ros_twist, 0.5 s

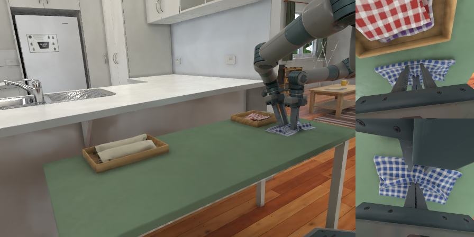R 455 -154 14, 1 0 -100, -5 -100 0, 2. L 519 -160 21, -40 2 -91, -5 -100 0, 35. Base. Camera -260 1013 413, 82 -51 -25, -54 -84 -5

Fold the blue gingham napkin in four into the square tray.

right_twist: {linear: {x: 0.000, y: 0.000, z: 0.000}, angular: {x: 0.00, y: 0.00, z: 0.00}}
right_gripper: {position: 0.004}
left_twist: {linear: {x: -0.007, y: 0.001, z: -0.014}, angular: {x: 0.00, y: 0.00, z: 0.00}}
left_gripper: {position: 0.035}
cmd_vel: {linear: {x: 0.000, y: 0.000}, angular: {z: 0.000}}
